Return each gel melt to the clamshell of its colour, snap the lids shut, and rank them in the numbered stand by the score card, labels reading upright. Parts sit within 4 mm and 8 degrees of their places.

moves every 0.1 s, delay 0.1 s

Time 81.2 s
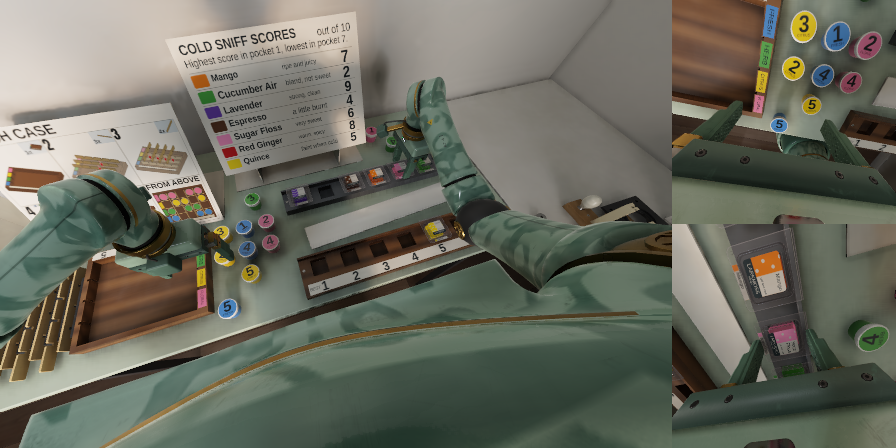C562 R547628369500600500469500595060e569590302 L431606285501600500595499530110e379571238

hold
hold
hold
R500498499
R500491499
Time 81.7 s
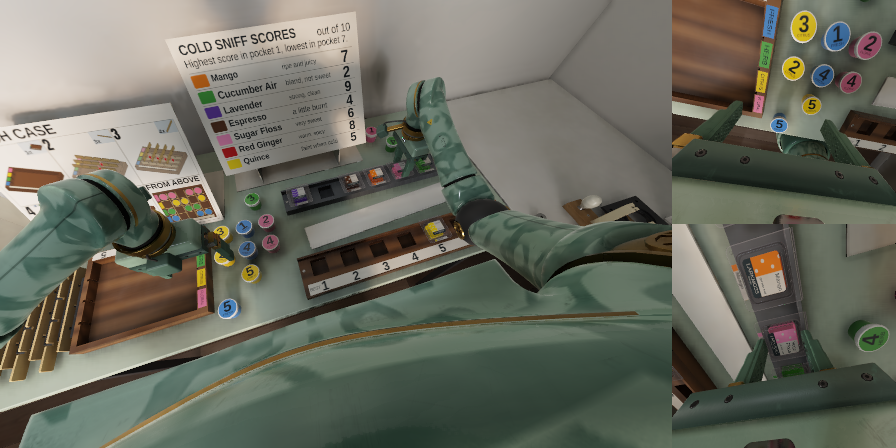C562 R547628369500600500469500595048e569590302 L431606285501600500595499530110e379571238

R500483498
R500472492
R500467482
R499478464
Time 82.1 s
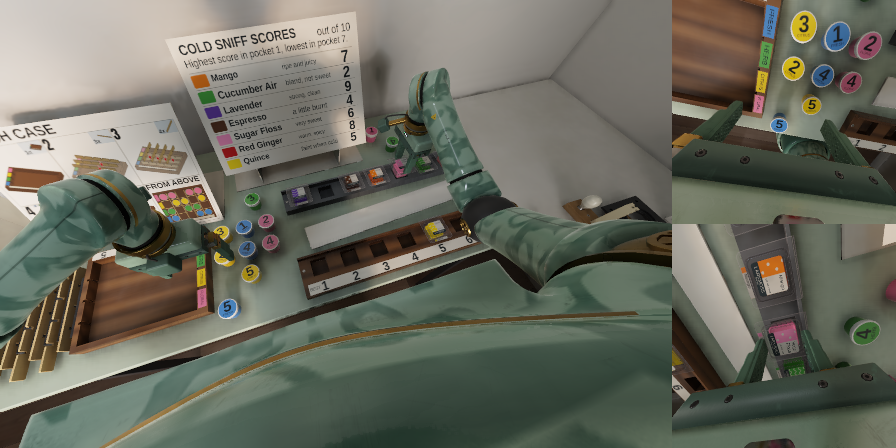C562 R547619366500600501469499595048e576587303 L431606285501600500595499530110e379571238

R498492449
R497499441
R497500440
R498501441
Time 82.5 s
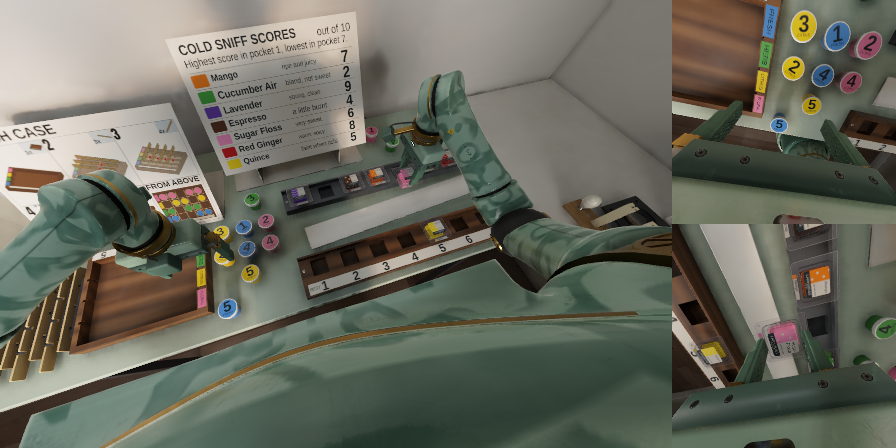C562 R546615345500600502469498595048e589590292 L431606285501600500595499530110e379571238

R498501441
R498501442499499500500
R498501446
R498503459
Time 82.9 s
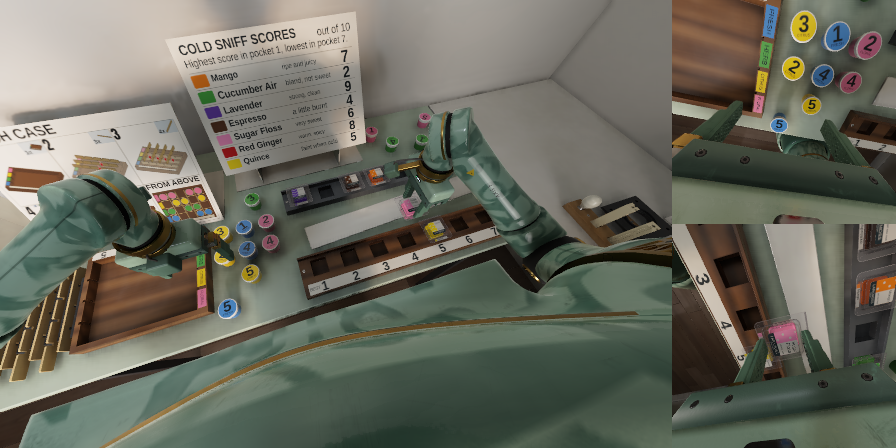C562 R546615324499600501469498595048e597590282 L431606285501600500595499530110e379571238

R499506473
R499506486
R500505495
hold
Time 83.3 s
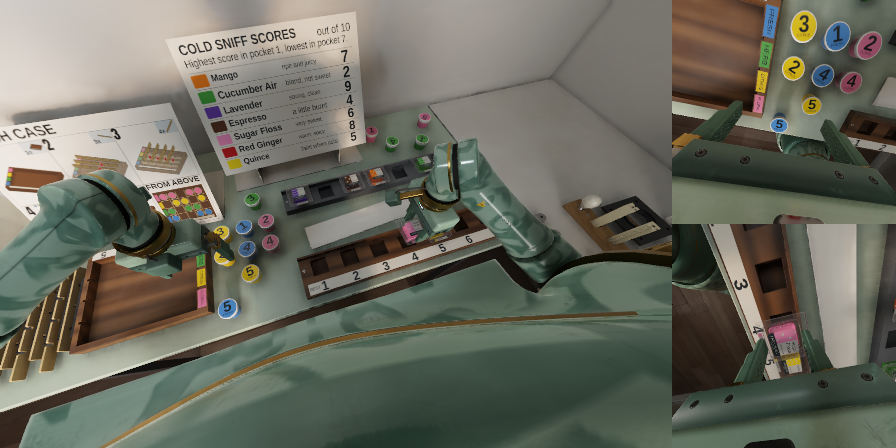C562 R545617311499600500468499595048e600592274 L431606285501600500595499530110e379571238

R500501499
R500500499
hold
hold
R500506500
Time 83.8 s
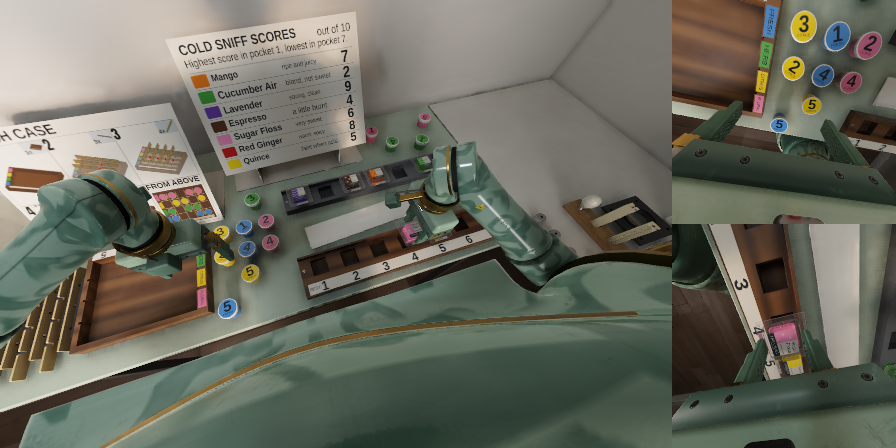C562 R545618311499600500468499595048e600592273 L431606285501600500595499530110e379571238

R500511500
R500515499e495506489
R500516499500500499500e494506488
R500515500e492507487
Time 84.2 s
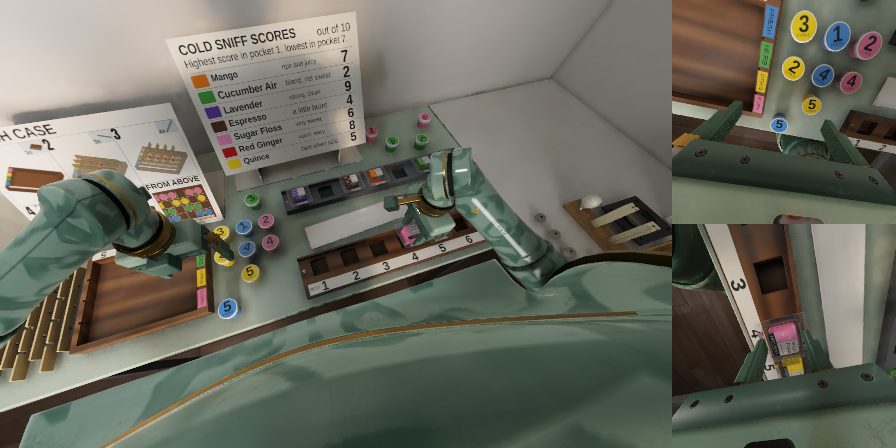C562 R545622311499600500468500595048e598594269 L431606285501600500595499530110e379571238

R500512500e492506488
R500507500e496504492
R500502499500500500512e499502497
Re500501499
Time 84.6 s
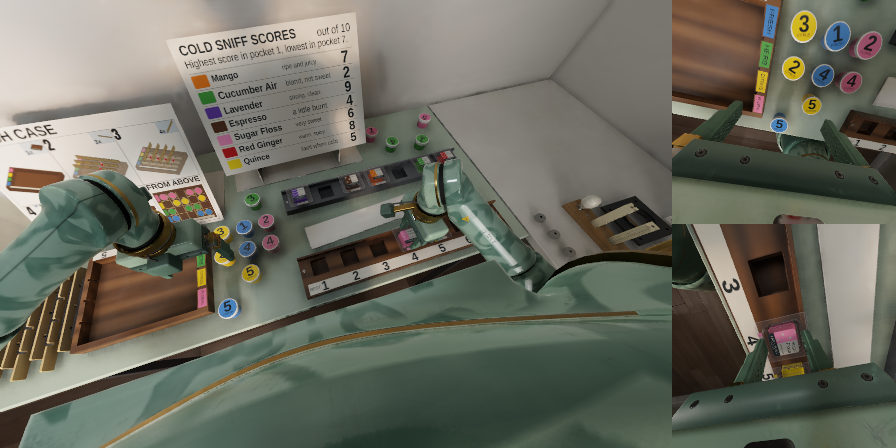C562 R545628311500600500468500595048e595597265 L431606285501600500595499530110e379571238

hold
R500500500
hold
hold
hold
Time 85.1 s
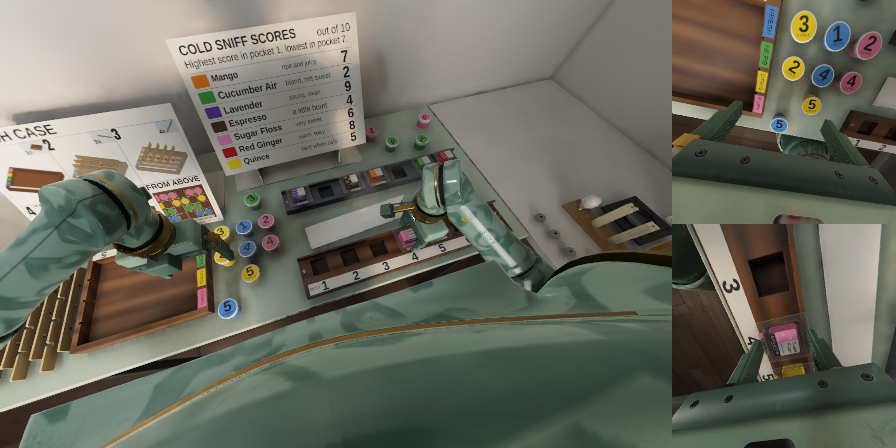C562 R545628311500600500468500595060e595597265 L431606285501600500595499530110e379571238

R500493500
R499487503
R495486517
R490489532
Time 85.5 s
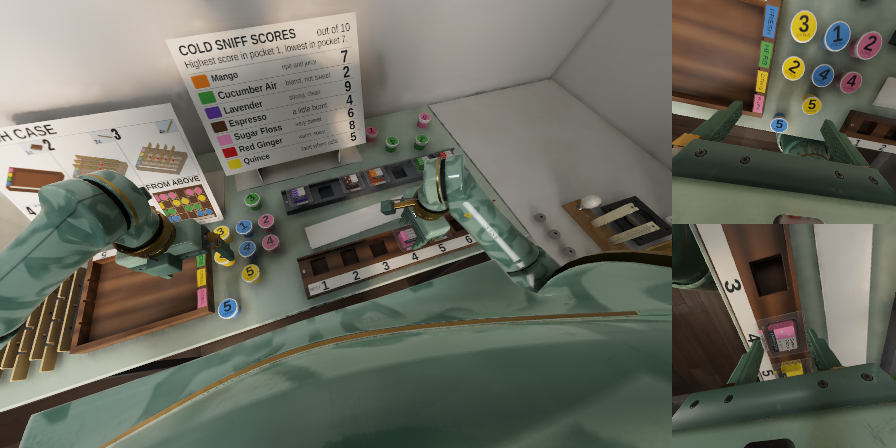C562 R545624312500600500468500595060e596596268 L431606285501600500595499530110e379571238

R486493543
R484497548
R484499549e474497535
R484499550501501501500e472496533
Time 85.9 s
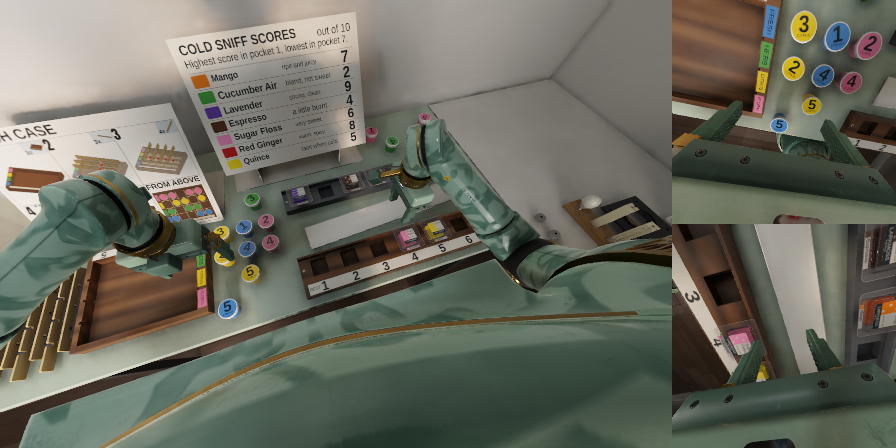C562 R538622333500600499468501595060e587593288 L431606285501600500595499530110e379571238

R484499551
R484499550
R485499544
R488499536
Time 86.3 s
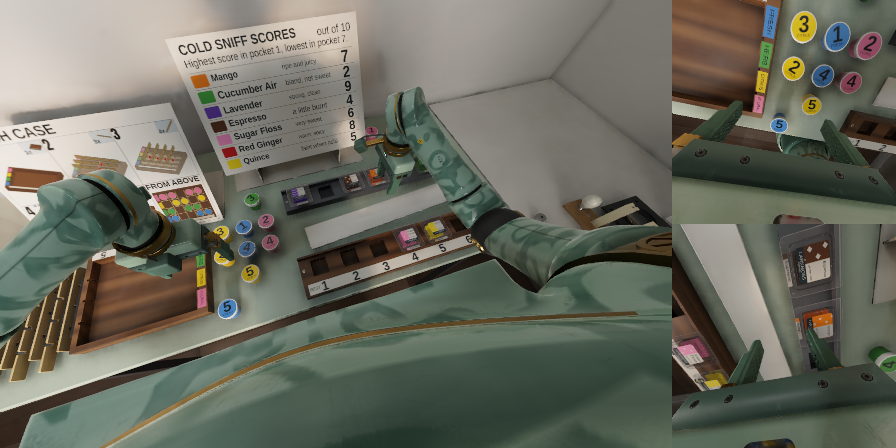C562 R532622352500600499469501595060e576591298 L431606285501600500595499530110e379571238

R492500525
R495500515
R498500507
R499500503
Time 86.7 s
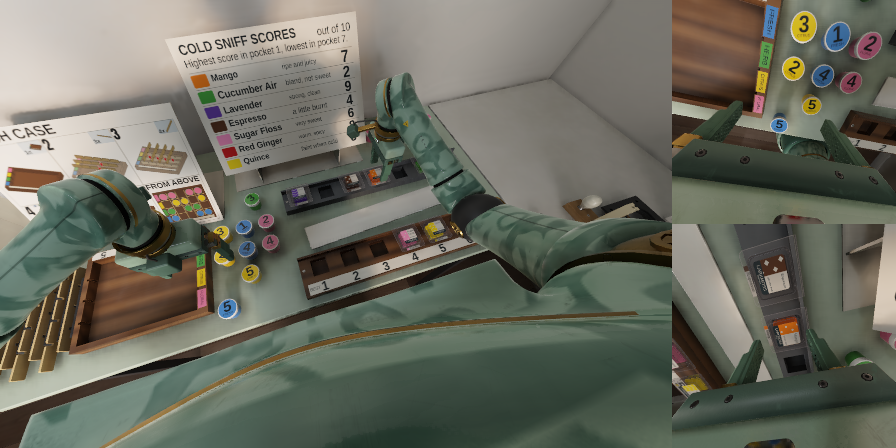C562 R528622362500600500469500595060e567588304 L431606285501600500595499530110e379571238

R499500501
hold
hold
hold
R500505500
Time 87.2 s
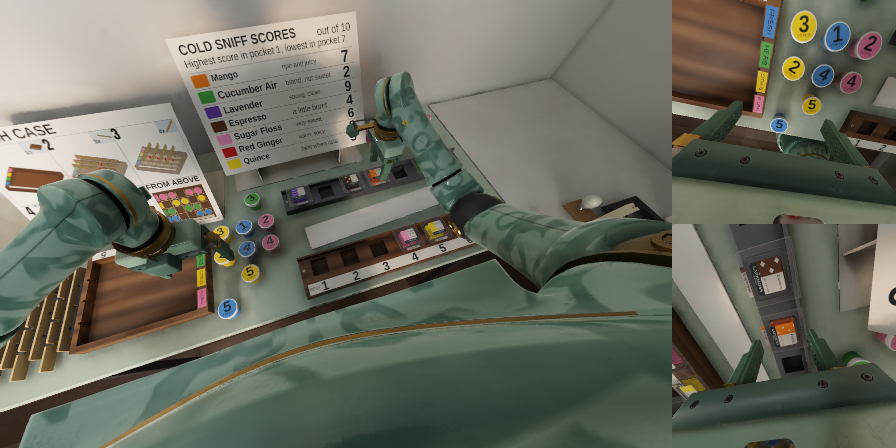C562 R528622362500600500469500595060e566588304 L431606285501600500595499530110e379571238

R500511500
R500512499
R500511499
R500507499
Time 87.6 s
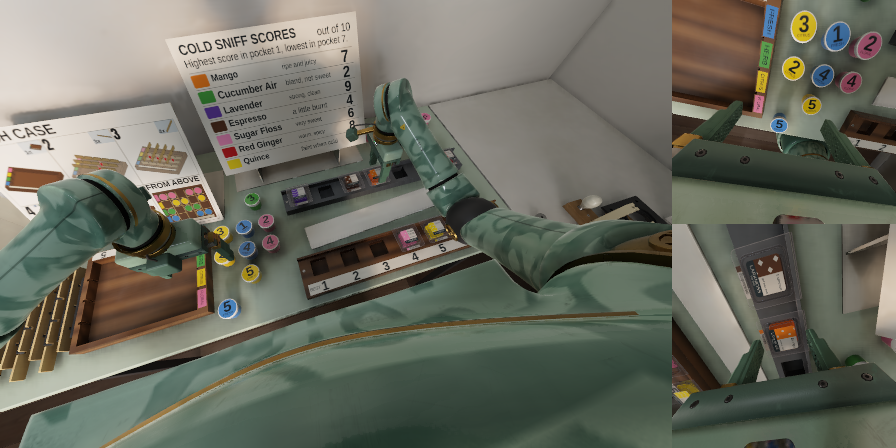C562 R528626362500600500469500595060e564590303 L431606285501600500595499530110e379571238

R501503500
Re496501498
hold
hold
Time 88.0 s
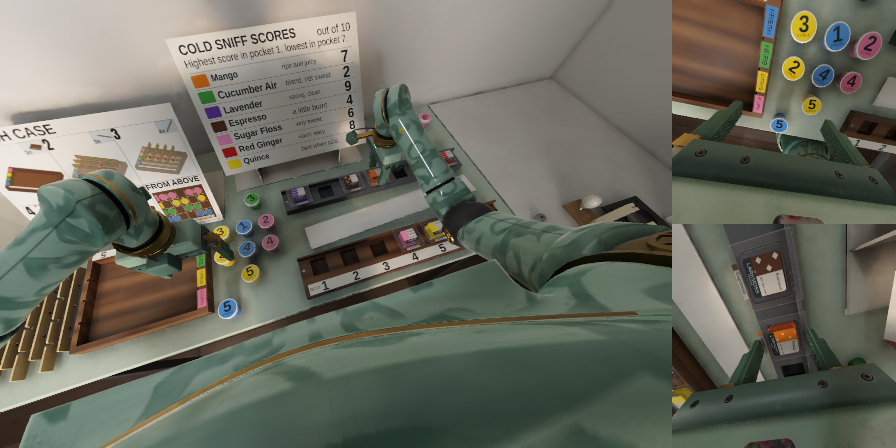C562 R528628362500600500469500595060e563591301 L431606285501600500595499530110e379571238

R500499500500499500482
hold
R500499500500500500500
hold
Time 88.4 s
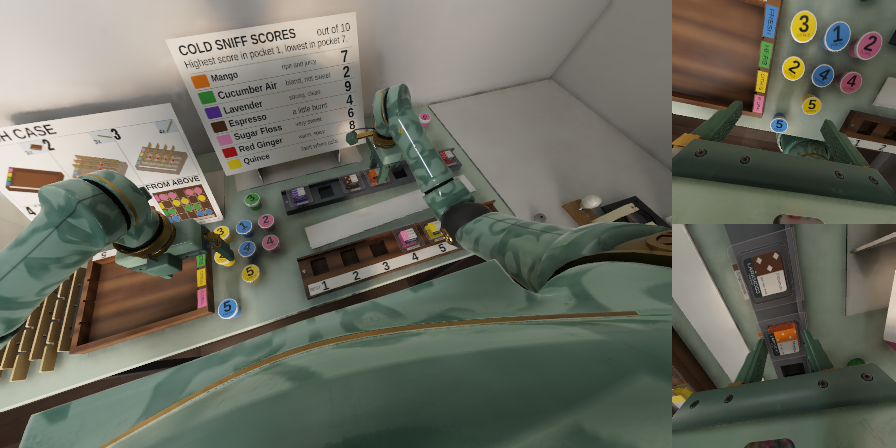C562 R528628362500600500468500595048e562591301 L431606285501600500595499530110e379571238

R500498499
R500492499500500500494
R500484498
R500473492
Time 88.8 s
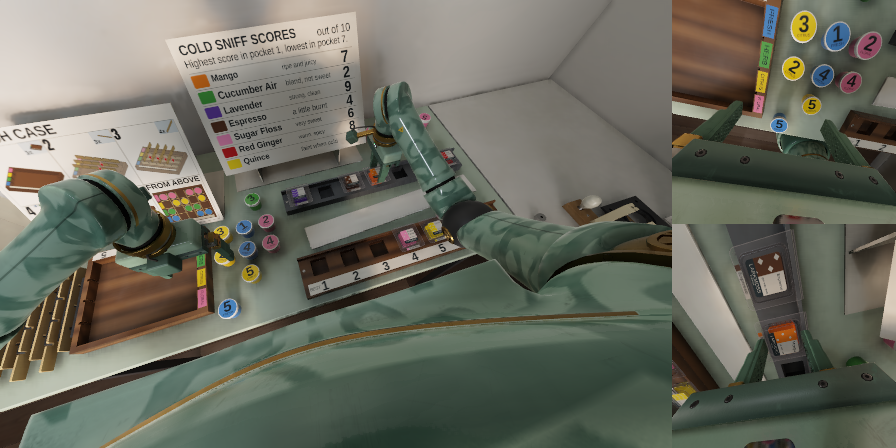C562 R528626362500600500469500595048e563591302 L431606285501600500595499530110e379571238

R500467482
R499477464
R498492449
R497500441
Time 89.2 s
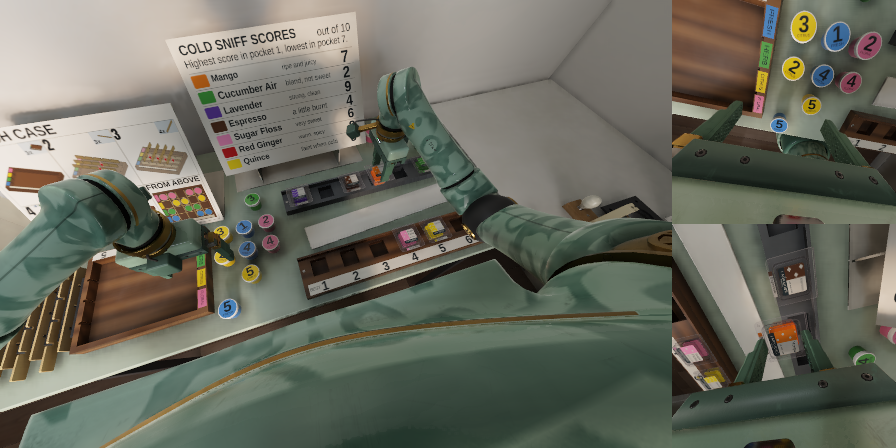C562 R528615348500600502468498595048e575589301 L431606285501600500595499530110e379571238

R497500441
R498500441
R498501441
R498501442
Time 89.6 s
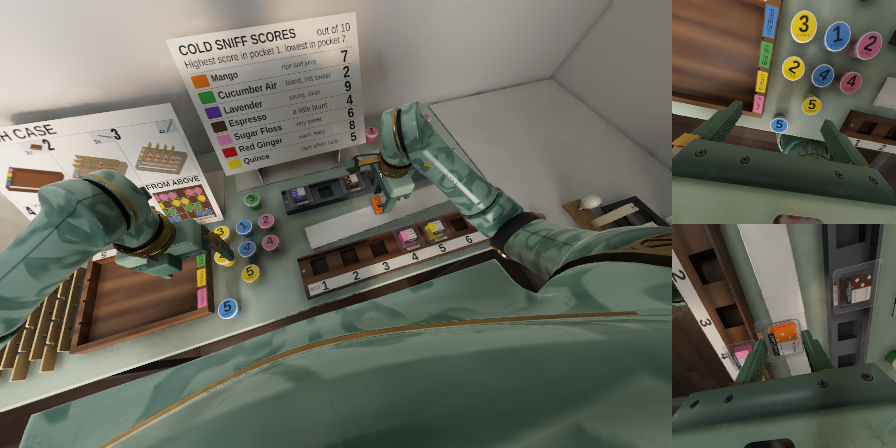C562 R527615327499600501468499595048e584590295 L431606285501600500595499530110e379571238

R498501446
R498503459
R499506473
R499506486
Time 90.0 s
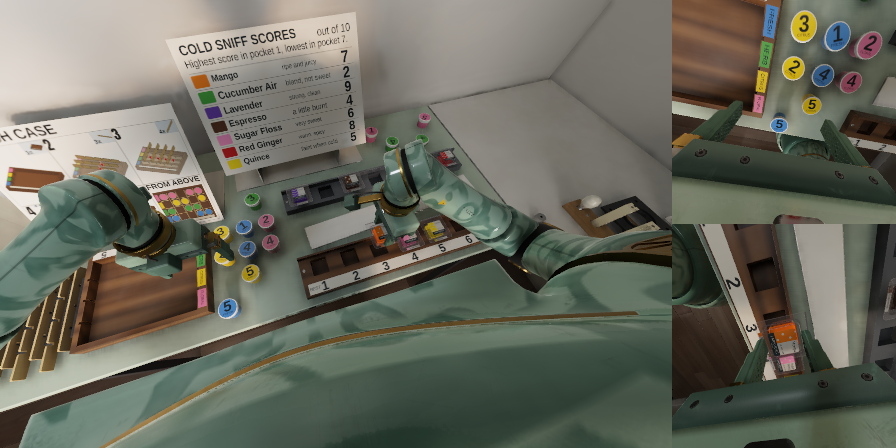C562 R526616307499600500468499595048e590590290 L431606285501600500595499530110e379571238

R499505495
R500503498
hold
R500500500
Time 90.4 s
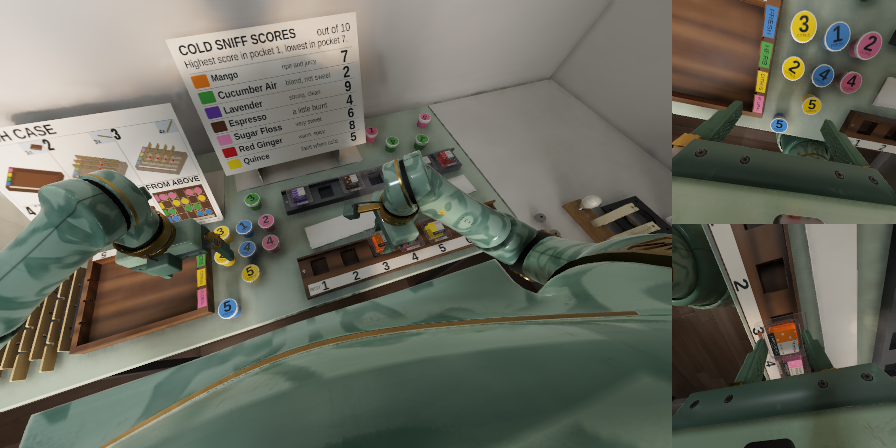C562 R526618305499600500468500595048e590592287 L431606285501600500595499530110e379571238

hold
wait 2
R500505500
R501510500500499500500
R501515500e500506488
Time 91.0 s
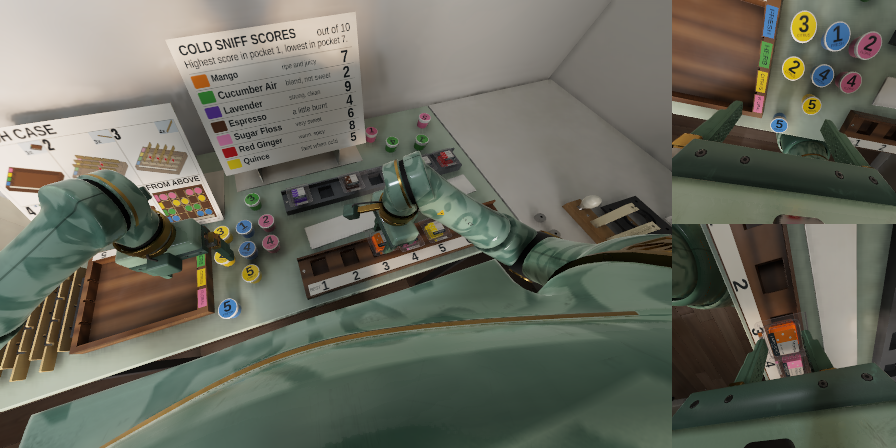C562 R526619305499600500468500595048e590593286 L431606285501600500595499530110e379571238

R500516500e499507486
R500515500
R500512499
R500507499
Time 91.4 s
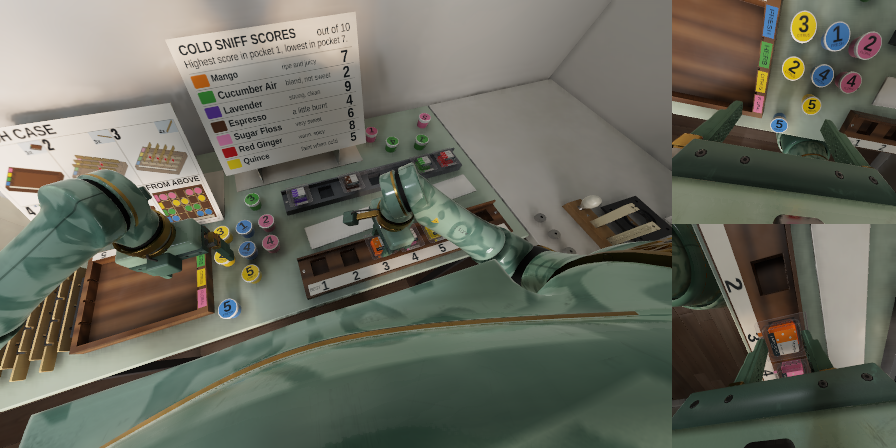C562 R526626305499600500468500595048e589597278 L431606285501600500595499530110e379571238

R500502500501500500512
hold
hold
hold
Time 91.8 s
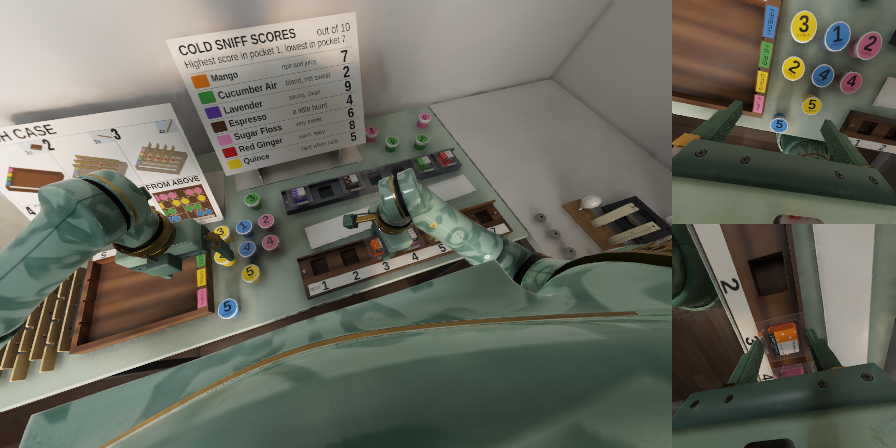C562 R526627305499600500468499595060e589597277 L431606285501600500595499530110e379571238

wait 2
R500494500
R499487503
R495486516
R490489531
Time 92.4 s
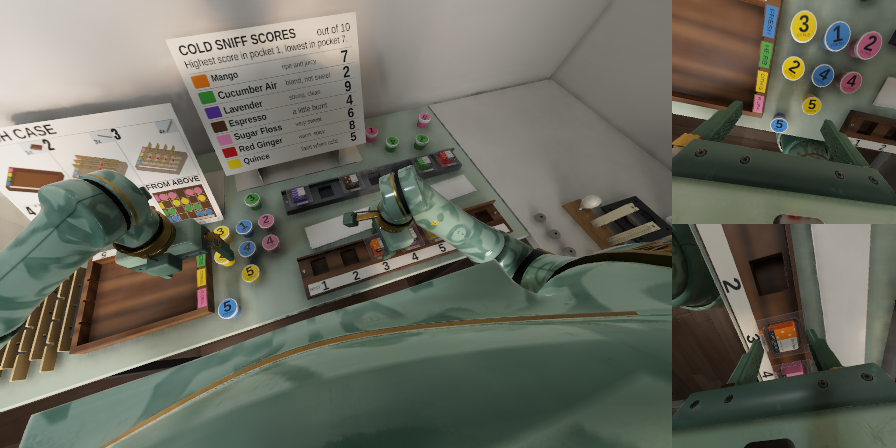C562 R526624306499600501468499595060e588595283 L431606285501600500595499530110e379571238

R486494543
R484497549
R484499550500501500500
R484499550e472493525
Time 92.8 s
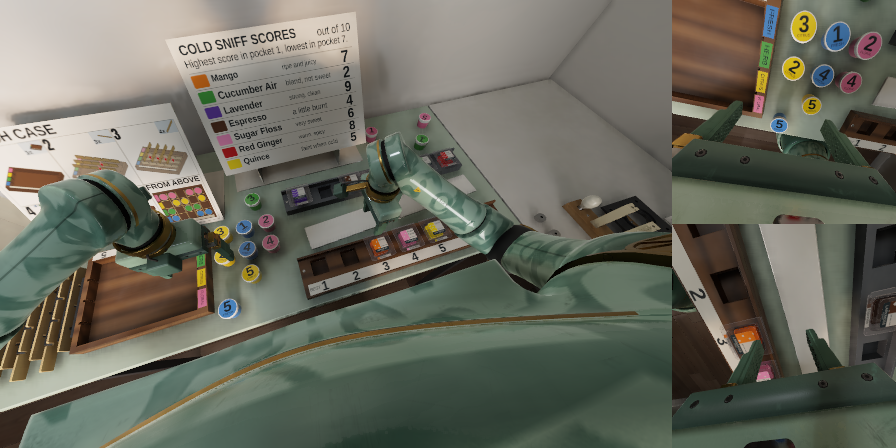C562 R521622322500600500468500595060e581593292 L431606285501600500595499530110e379571238

R484499550e471491524
R485499549e469491521
R486499544e469493516
R488499536e470495511
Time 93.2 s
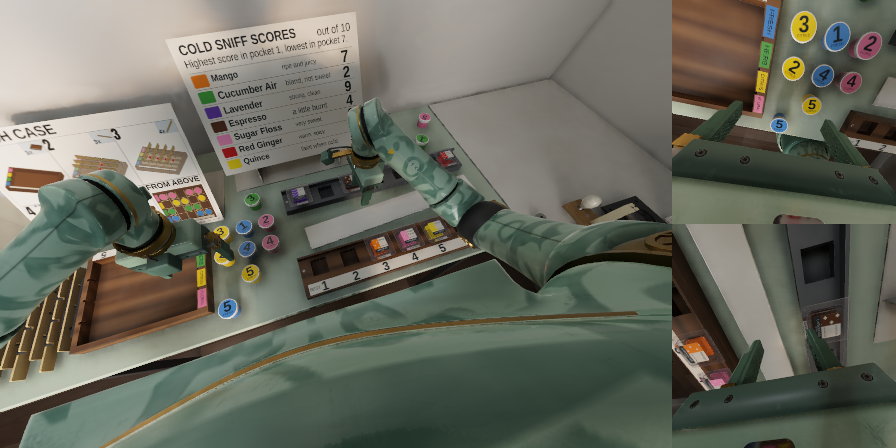C562 R513622343500600499468501595060e568590302 L431606285501600500595499530110e379571238

R492499525e477497506
R495500515e487498503
R498500507
R499500503
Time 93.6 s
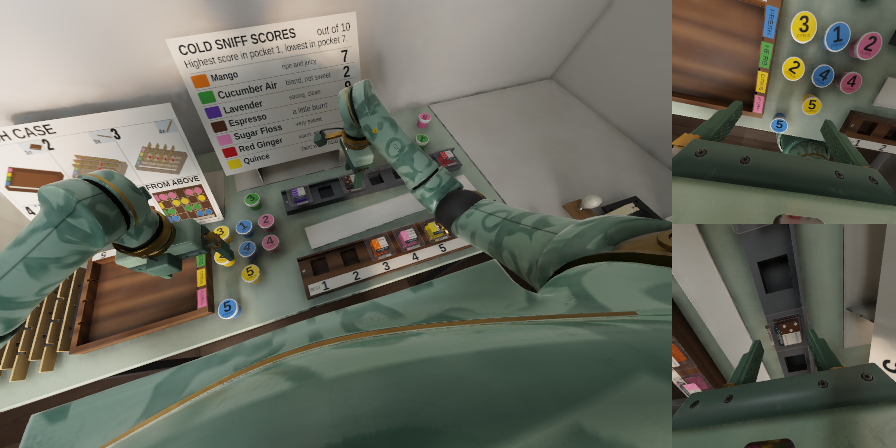C562 R510622355500600499468501595060e558587306 L431606285501600500595499530110e379571238

R500500501
hold
R500499500
hold
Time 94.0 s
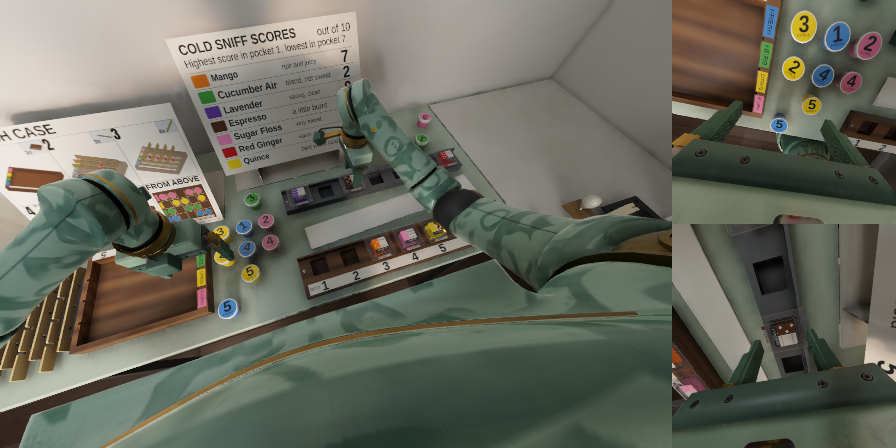C562 R509622356500600500468500595060e558587306 L431606285501600500595499530110e379571238

hold
hold
R500505500
R500511499
R500513499e491508490
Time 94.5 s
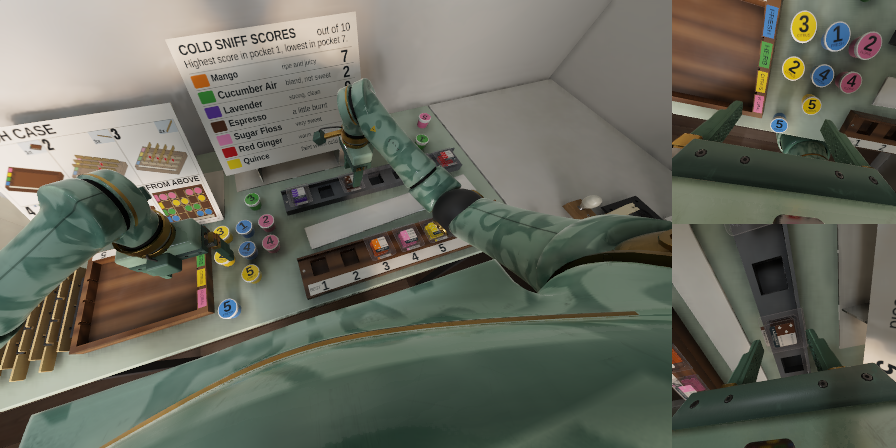C562 R509623356500600500468500595060e557588306 L431606285501600500595499530110e379571238

R501511499e491508490
R501507499
hold
R500500500
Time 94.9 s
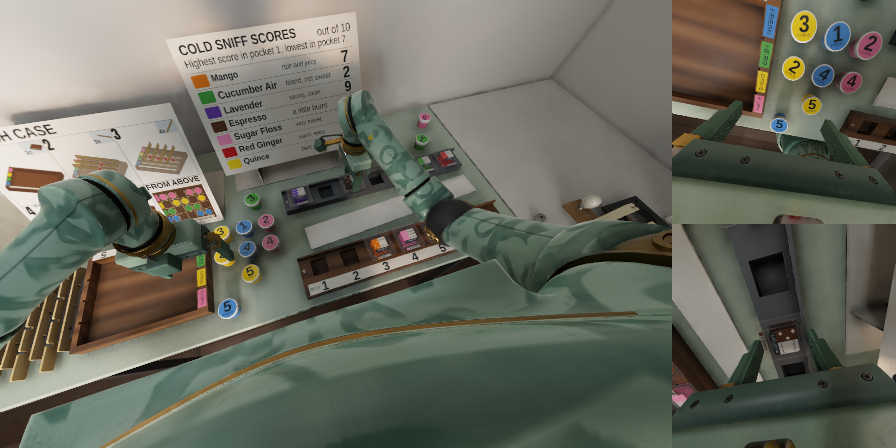C562 R509627356500600500468500595060e554591302 L431606285501600500595499530110e379571238

R500500500500500500482
hold
hold
hold
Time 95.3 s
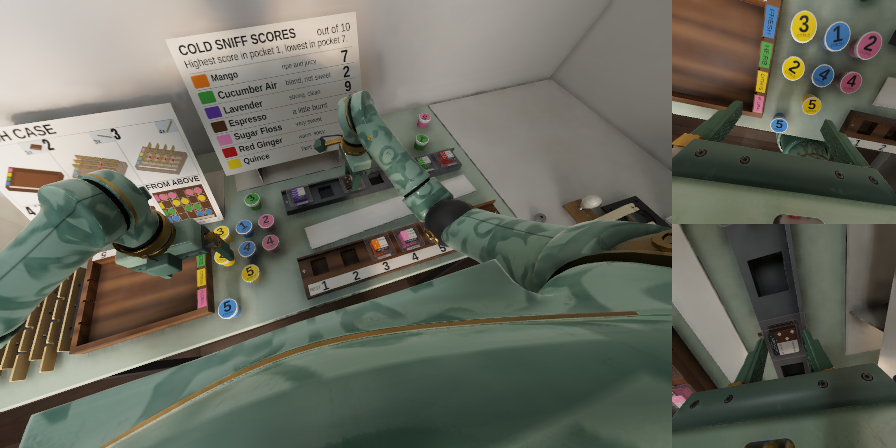C562 R509628356500600500469500595048e554591302 L431606285501600500595499530110e379571238

R500498500500500500494
R500492500
R501483499
R508473497
R517467493
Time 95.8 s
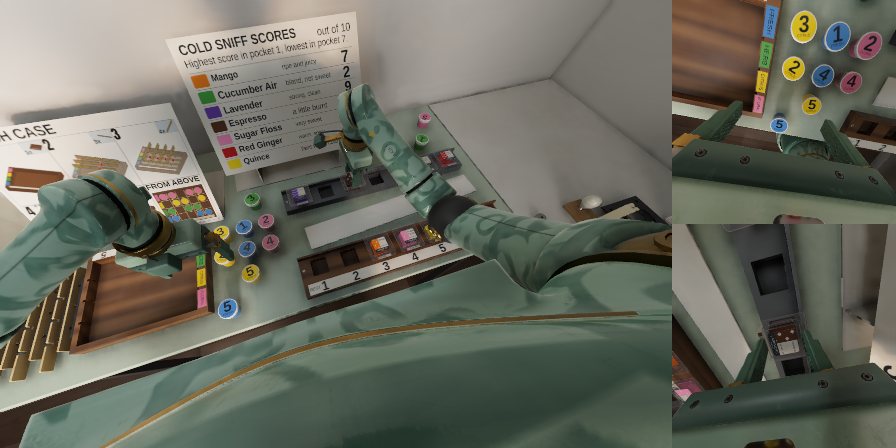C562 R511621356500600501468499595048e558588305 L431606285501600500595499530110e379571238

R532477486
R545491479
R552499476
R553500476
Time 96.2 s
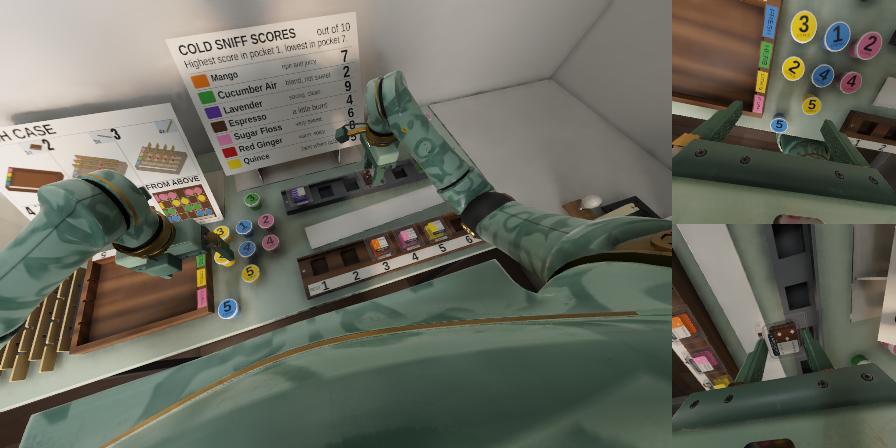C562 R527615348499600501468499595048e576588302 L431606285501600500595499530110e379571238

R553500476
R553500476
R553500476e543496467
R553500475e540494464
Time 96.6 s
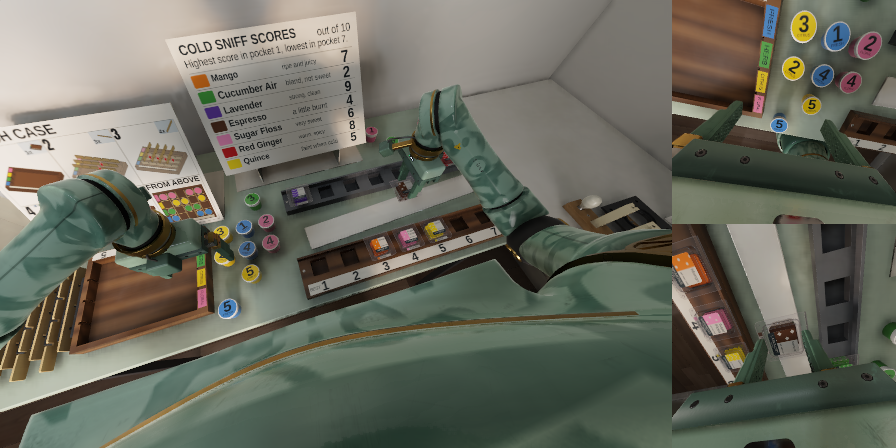C562 R547615340499600501468499595049e591588292 L431606285501600500595499530110e379571238

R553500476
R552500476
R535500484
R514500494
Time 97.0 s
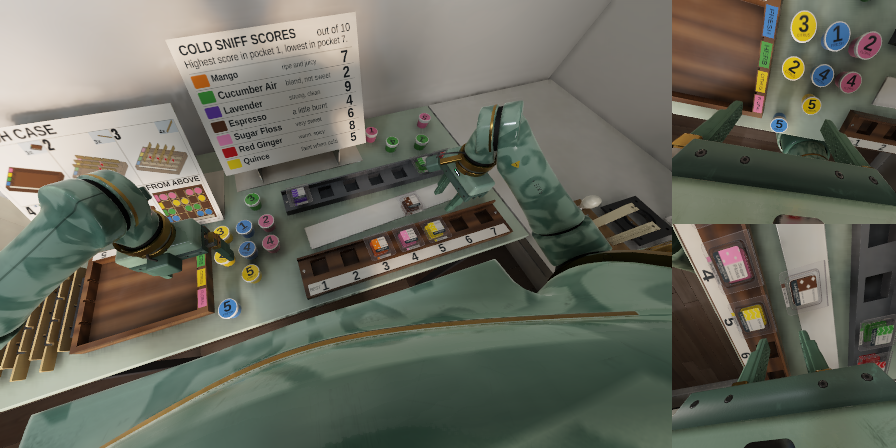C562 R568615330499600501469499595042e605587276 L431606285501600500595499530110e379571238

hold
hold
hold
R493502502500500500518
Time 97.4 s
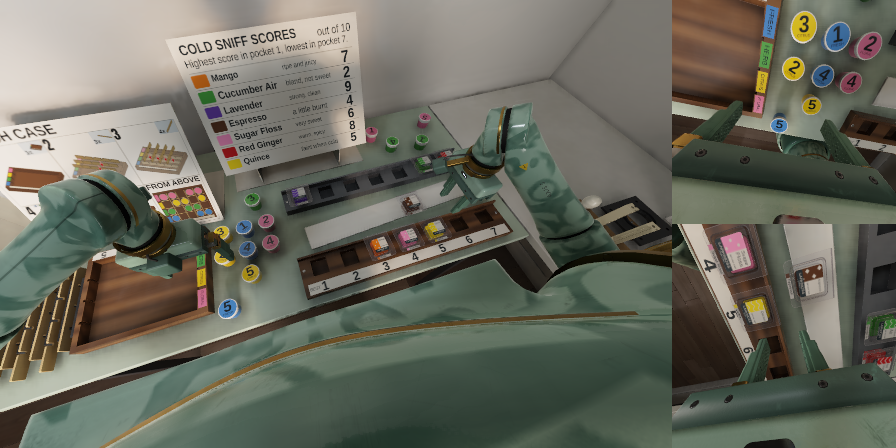C562 R570616330500600500469500595042e607586273 L431606285501600500595499530110e379571238

R484504506
R472508512
R464510516501500501500
R466510515
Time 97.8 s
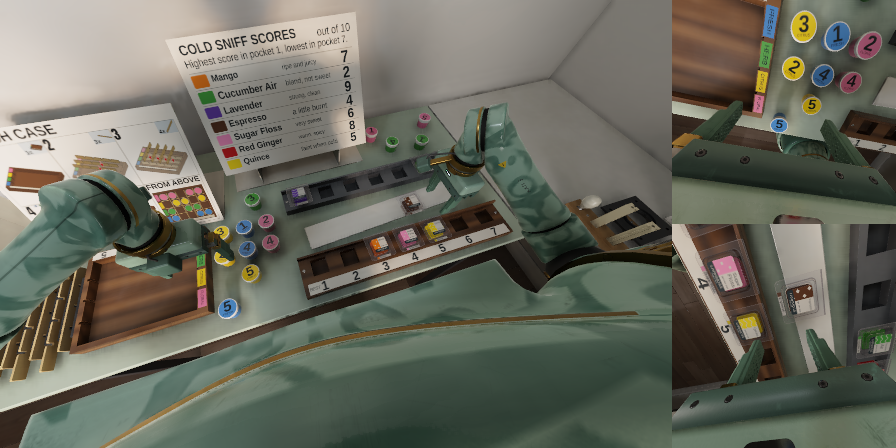C562 R561618333500600500468500595060e603588278 L431606285501600500595499530110e379571238

R474508511
R485506507
R493504503
R497502501
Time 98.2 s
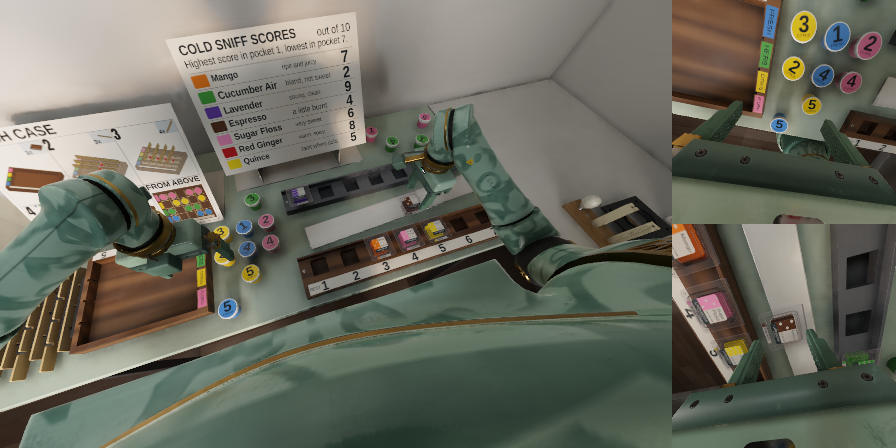C562 R552622338499600501468499595060e594592284 L431606285501600500595499530110e379571238

R499501500
hold
hold
hold
R500506499501500500500
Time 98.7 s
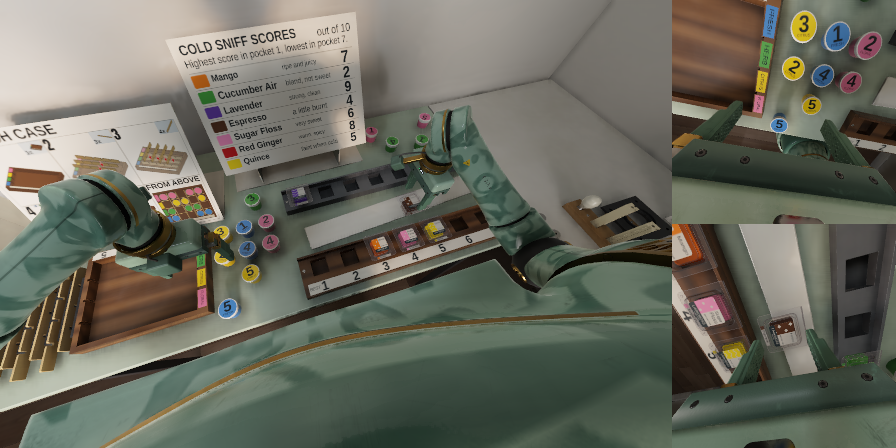C562 R551622338499600501469499595060e593592283 L431606285501600500595499530110e379571238

R500512499503500500500
R500513499
R500511499
R500507500
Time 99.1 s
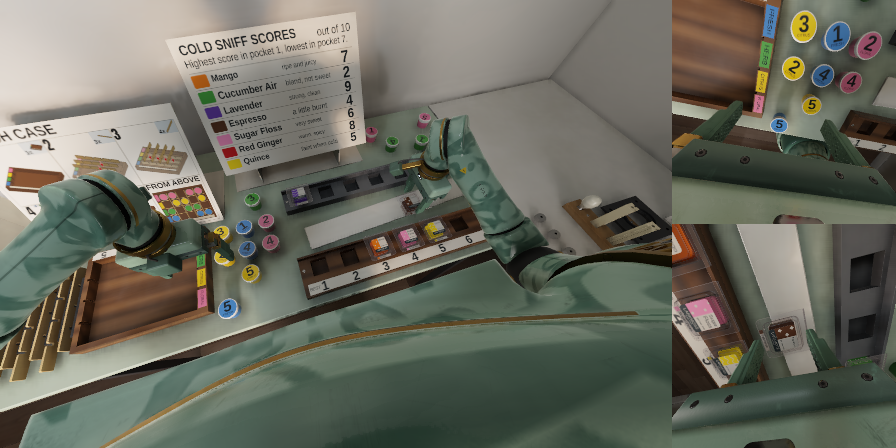C562 R551626337499600503469496595060e590595280 L431606285501600500595499530110e379571238

R500504499
hold
R500500500
R500500500500499500482
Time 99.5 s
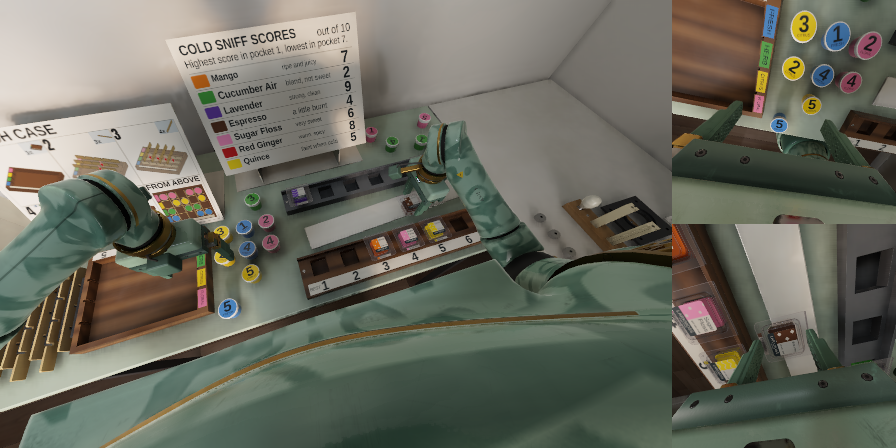C562 R551628337499600503469496595060e589596278 L431606285501600500595499530110e379571238

R500500500
hold
hold
R500499500
R500494500
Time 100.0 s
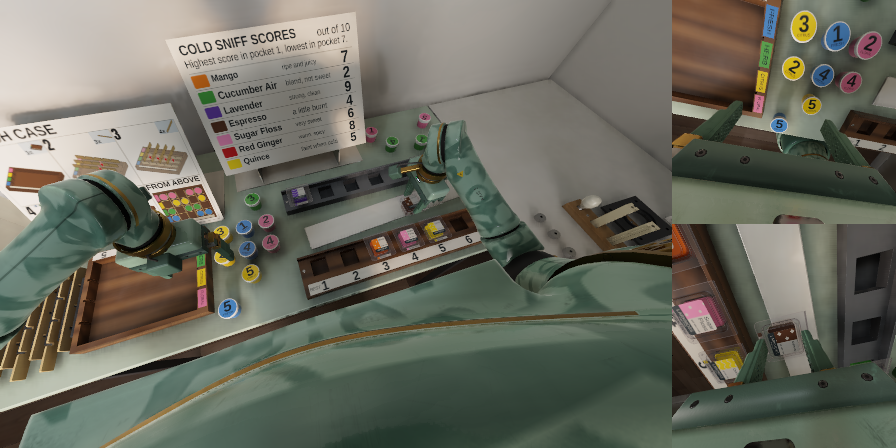C562 R551628337499600503468497595048e589596279 L431606285501600500595499530110e379571238

R501486500
R503475498500501500500
R509468496
R524476489499500500500
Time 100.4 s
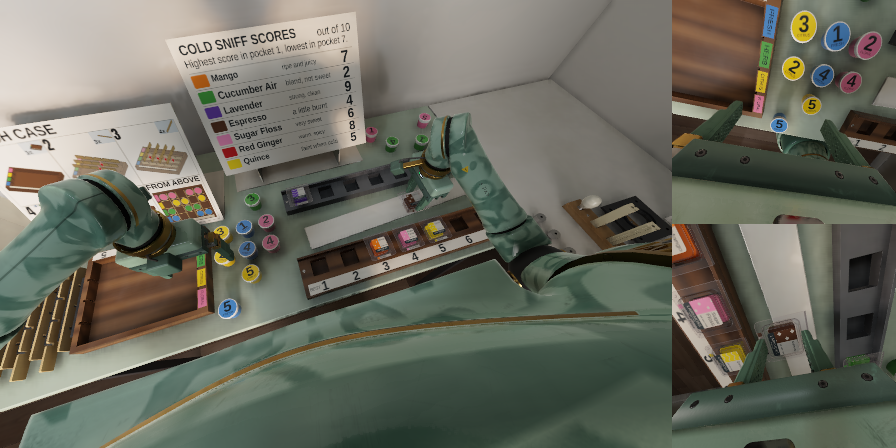C562 R552622337499600504468496595049e593593281 L431606285501600500595499530110e379571238

R539488483498500500500e532486481
R547496479498500500500
R548499479
R544501480498500499500
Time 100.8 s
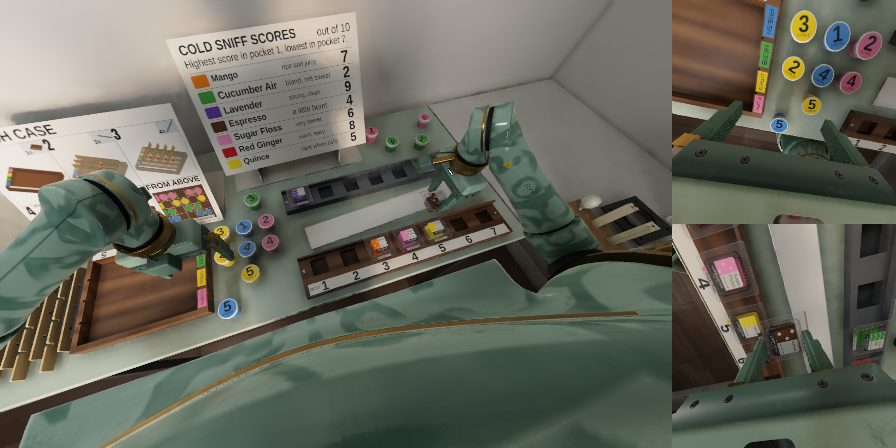C562 R568616330499600502468497595048e606588271 L431606285501600500595499530110e379571238

R538501483
R527504488
R516506493
R507506497
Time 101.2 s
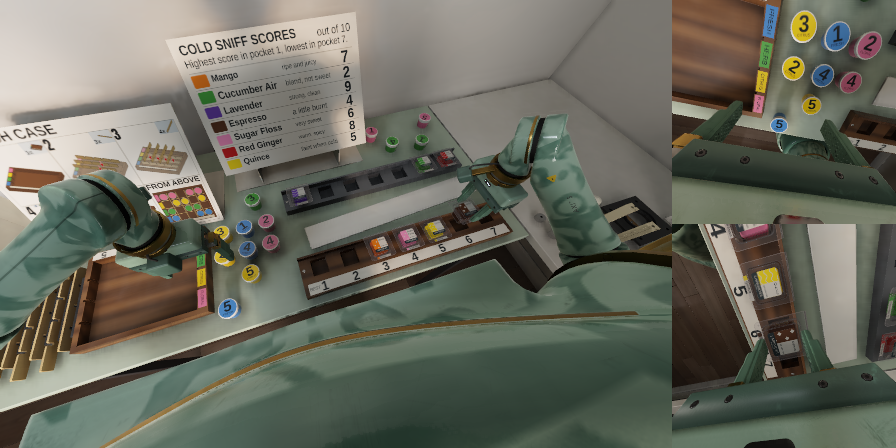C562 R582617324499600501468499595048e609587261 L431606285501600500595499530110e379571238

R503504499e495505498
Re494506499
hold
hold
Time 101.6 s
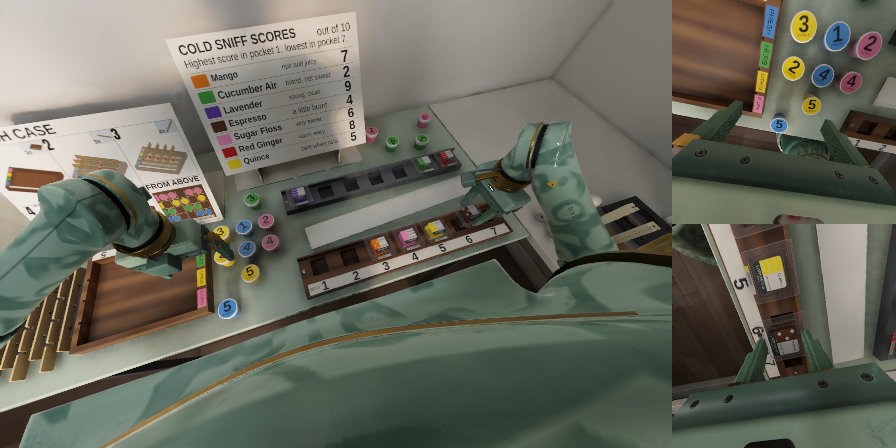C562 R584618324500600500469499595048e608589260 L431606285501600500595499530110e379571238

hold
R499506500
R499512500
R500515499
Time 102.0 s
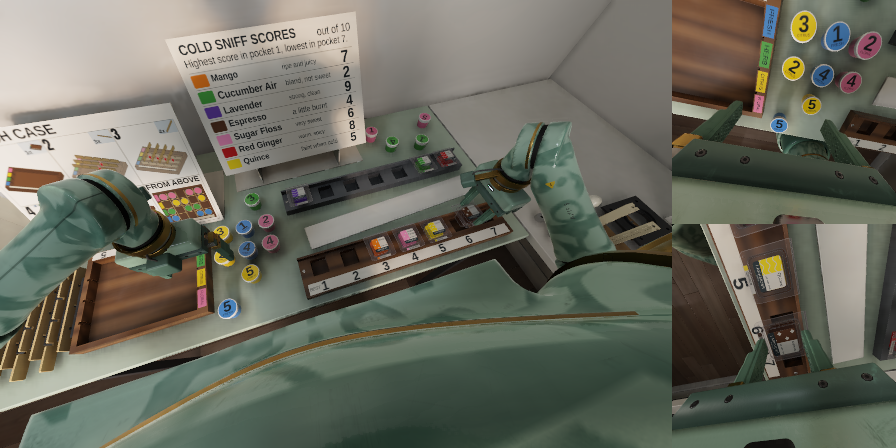C562 R584619324500600500469499595048e607589260 L431606285501600500595499530110e379571238

R500516499
R500515500
R500512500
R500507499
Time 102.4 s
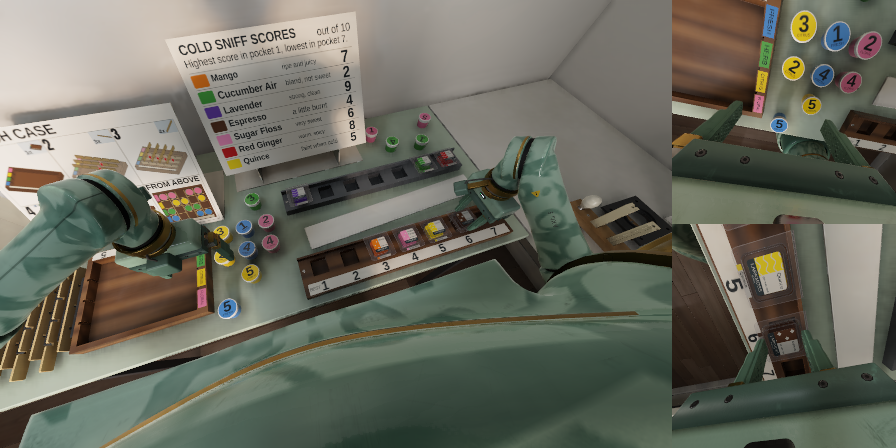C562 R583626324500600500469499595048e602593258 L431606285501600500595499530110e379571238

R500503499500500500512e494503499
Re496502501
hold
hold
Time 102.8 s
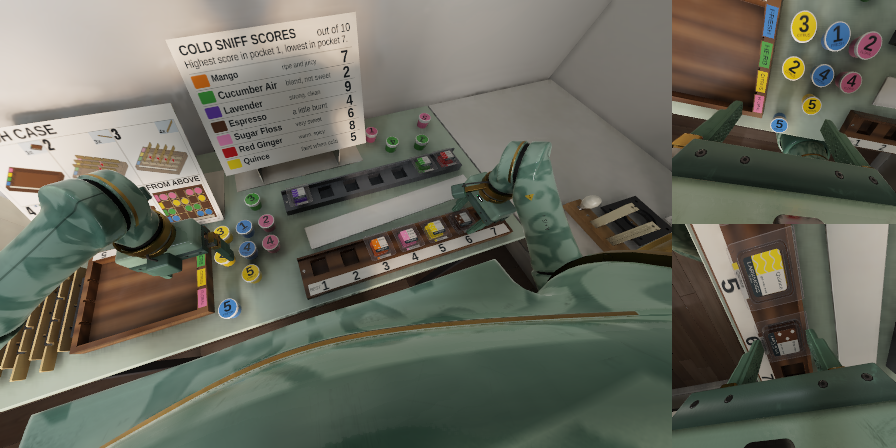C562 R584628324499600501469499595060e600595257 L431606285501600500595499530110e379571238

hold
hold
R500493500
R499487503
R495486516
